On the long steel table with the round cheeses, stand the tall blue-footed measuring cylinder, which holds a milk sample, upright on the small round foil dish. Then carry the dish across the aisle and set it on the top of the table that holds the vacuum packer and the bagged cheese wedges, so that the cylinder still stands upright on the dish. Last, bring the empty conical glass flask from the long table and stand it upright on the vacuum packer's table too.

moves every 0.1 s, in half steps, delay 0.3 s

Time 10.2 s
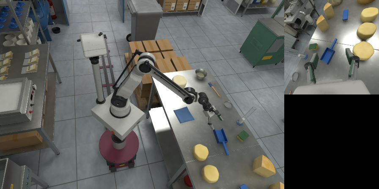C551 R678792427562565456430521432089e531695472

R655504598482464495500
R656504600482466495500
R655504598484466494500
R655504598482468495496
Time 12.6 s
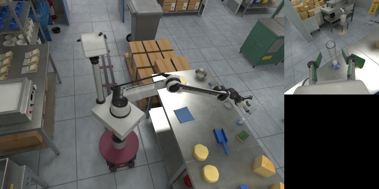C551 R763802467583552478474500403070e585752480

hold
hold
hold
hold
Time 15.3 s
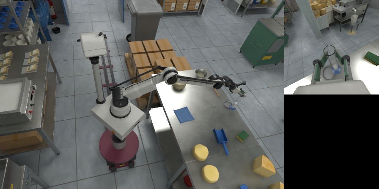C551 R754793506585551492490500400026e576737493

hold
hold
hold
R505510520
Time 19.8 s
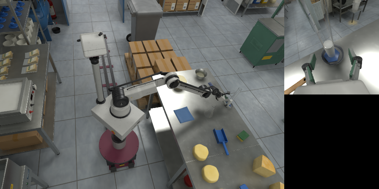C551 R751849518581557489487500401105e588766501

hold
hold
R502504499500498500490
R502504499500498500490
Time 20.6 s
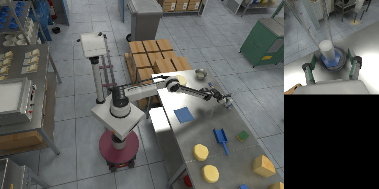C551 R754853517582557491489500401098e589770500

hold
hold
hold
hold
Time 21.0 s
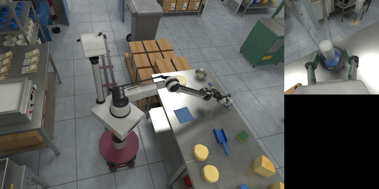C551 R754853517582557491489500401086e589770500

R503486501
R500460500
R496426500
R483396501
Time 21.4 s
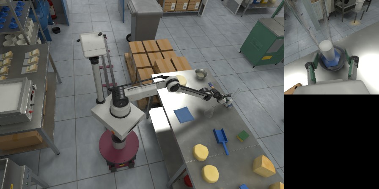C551 R754853517582557491489500401086e589770500

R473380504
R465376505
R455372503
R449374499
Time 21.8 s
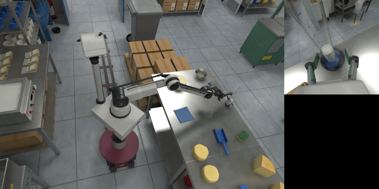C551 R753842517581557491489500401087e586759500

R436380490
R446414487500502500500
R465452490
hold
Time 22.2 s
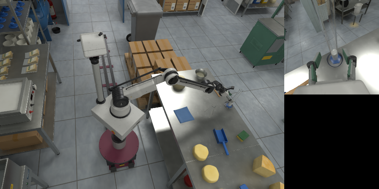C551 R746822517581557491489500401073e578741499

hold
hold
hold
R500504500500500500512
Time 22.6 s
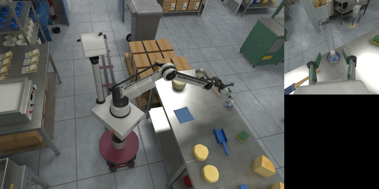C551 R741813516581557491488500401073e574734498

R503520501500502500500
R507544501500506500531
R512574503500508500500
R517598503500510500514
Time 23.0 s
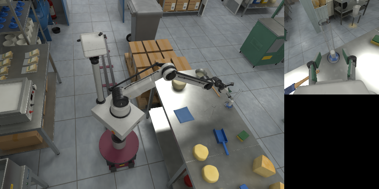C551 R740813516581557490488500401075e574734498

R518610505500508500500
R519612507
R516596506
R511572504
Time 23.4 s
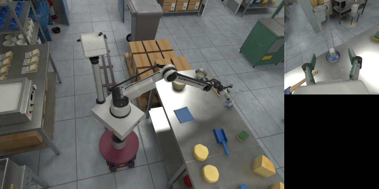C551 R742825516581557487484500401105e579743500

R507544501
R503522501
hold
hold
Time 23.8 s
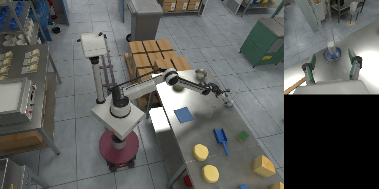C551 R745840517581557486483500402105e583753502

hold
hold
R514516498
R529532496
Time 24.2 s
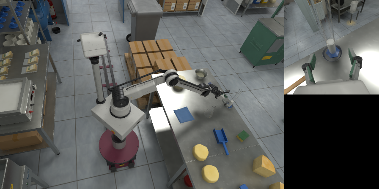C551 R745841517581557486483500402105e583754502

R543548493
R548554494
R541552494
R532544494
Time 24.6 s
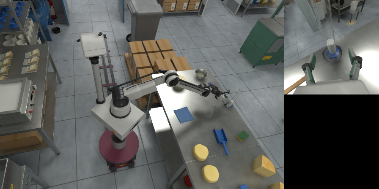C551 R748844517581557486483500402105e586759501

R520530495
hold
hold
hold
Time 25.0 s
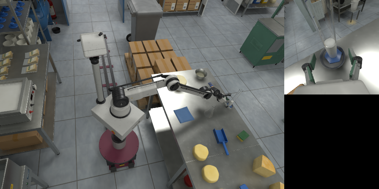C551 R754852516581557486483500402105e589771501

R500500500500502500468
hold
hold
R500502500500500500500
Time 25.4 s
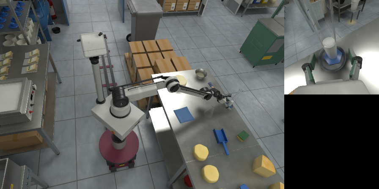C551 R755853516581557486483500402105e589772501

hold
hold
hold
hold
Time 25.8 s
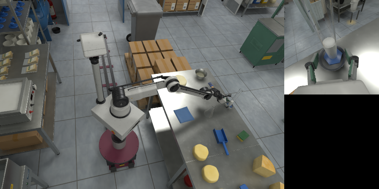C551 R754853516581557485482500402086e589772501

R502498499
R502492499
R502486499
R500480500
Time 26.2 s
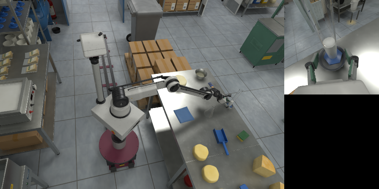C551 R754853516581557485482500402086e589772501

hold
R500490500
hold
hold
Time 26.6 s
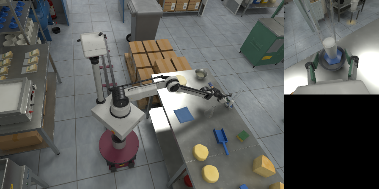C551 R755851516581557485482500402086e589770501

hold
R498482501
R498464501
R494440501
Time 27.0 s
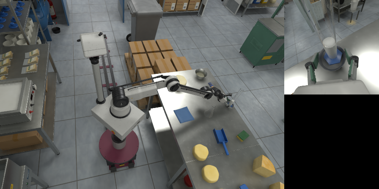C551 R755850516581557485482500402086e589770501

R489422501
R481406502
R474396505
R468392506
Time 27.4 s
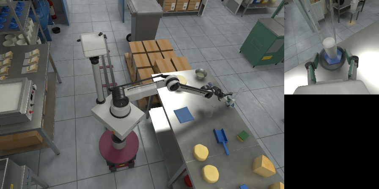C551 R754845516581557485482500402086e587764501

R461392507
R453392502
R443394495
R429402484
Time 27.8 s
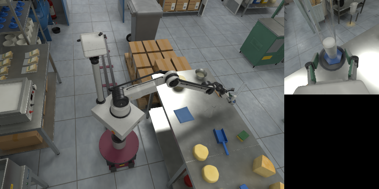C551 R750828516581557485482500402086e582750501

R414416471500502500500
R400438455
R388458443500504500500
R382476435
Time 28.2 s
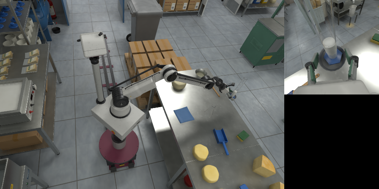C551 R741812515581557485482500402086e572733499

R379484428500504500500
R378490426501506502500
R378492426
R378492426499506503500
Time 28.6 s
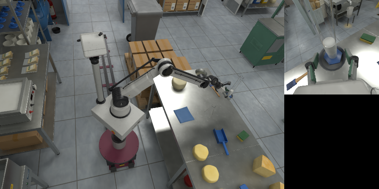C551 R724805507581557484481500402086e560716494

R377492424498506501500
R377494424498506501500
R378494426500508500500
R377496424500508500500
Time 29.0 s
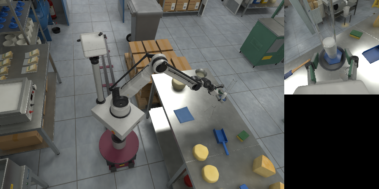C551 R704804495580557482478500402086e547705489

R377498424501508502500
R377500424499508503500
R378500426499510503500
R378502426498510501500
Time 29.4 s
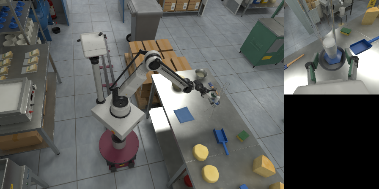C551 R685803483580557479475501403086e533696485

R378504426500510500500
R378510426500510500500
R380516425500512500500
R381522427498512501500
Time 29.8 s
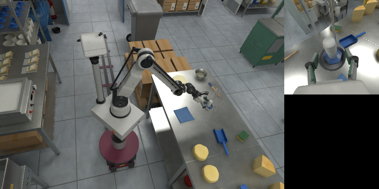C551 R665803471578557475470500405086e520691481

R381526427499514503500
R381528427499514503500
R381530427501516502500
R379532428500516500500
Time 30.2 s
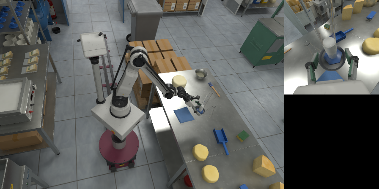C551 R646805460577557471465500406086e510687479

R379534428500516500500
R382534429500518500500
R384532430501518502500
R396528436499518503500
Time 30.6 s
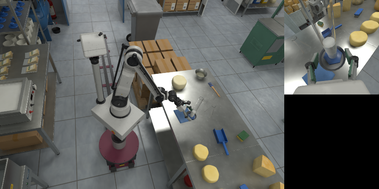C551 R627810448574557465457500410086e503686477

R409524445499516503500
R430520457498514501500
R448514469
R469508481500506500500
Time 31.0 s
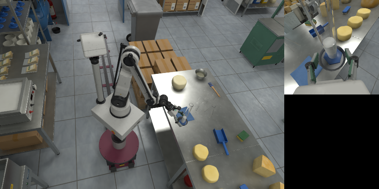C551 R609815437571557459449501414086e499685476

hold
hold
hold
hold
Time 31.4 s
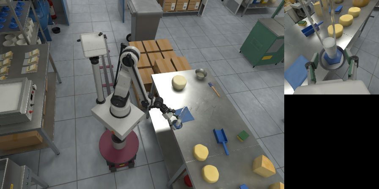C551 R601818432569557455445500416086e499685475

B500500499
B501502496
B503504491
B505506485
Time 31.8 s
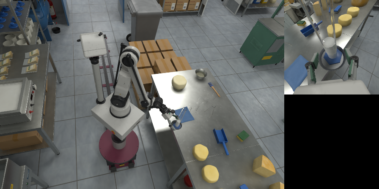C551 R601818432568557455445500417086e499685475

B506509480
B508511476
B510513471
B510517466
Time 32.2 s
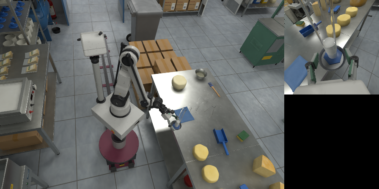C551 R599818430567557453442500418086e498685477

B511520461
B514523457
B515526453
B515531449
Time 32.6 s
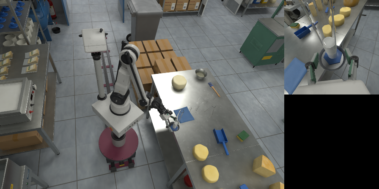C551 R592818426563557447435500424086e496685483

B516535445
B517539441
B516543438
B515548435
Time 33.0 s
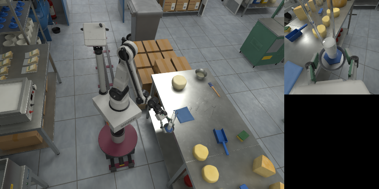C551 R580818423555557439425501434086e493685493

B514553432
B512558429
B510561426
B507565424
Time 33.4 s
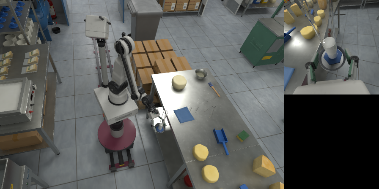C551 R560818424542557430414501449086e486685510

B504569422
R498498501 B500572421
B495574419
B491575418
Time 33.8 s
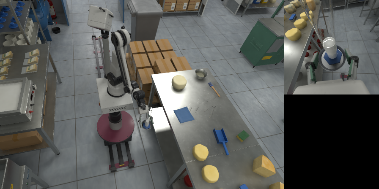C551 R532818432526557422405501469086e477685532

B486575418
B481575418
B477574417
B473573417
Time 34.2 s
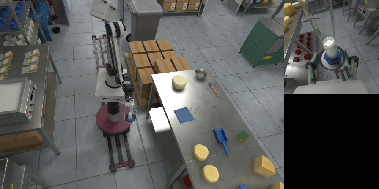C551 R496818449507557418400501492086e466685559

B469570418
B465566419
B462561421
B460557422
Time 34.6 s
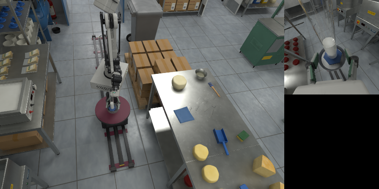C551 R457818474487557419401501516086e454685588

B459553424
B458548425
B458543428
B458538430
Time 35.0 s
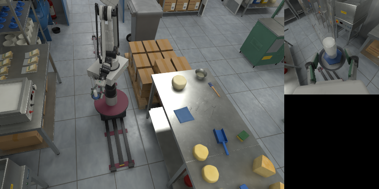C551 R419818504469557424408501539086e442685615

B459533434
B461529437
B464525440
B466520443
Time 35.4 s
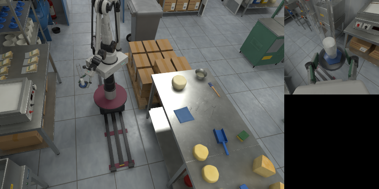C551 R387818535453557432418501557086e431685638

B468516447
B471514451
B475512456
B478510460
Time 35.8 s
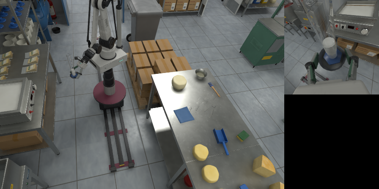C551 R362818563442557442429501570086e423685655

B480507465
B483505469
B486504474
B489503478
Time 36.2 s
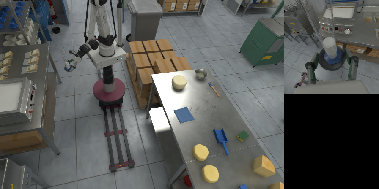C551 R346818583435557449439500579086e418685666

B491503484
B494502489
B497500494
hold
